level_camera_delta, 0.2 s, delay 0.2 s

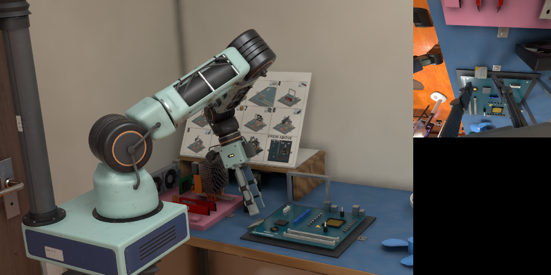R 81 673 1707, 28 93 -23, 30 14 94, 54. Base. Camera 726, -2 27 96, 100 8 0

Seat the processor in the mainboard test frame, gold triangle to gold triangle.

R488509503504528485500 B500500500
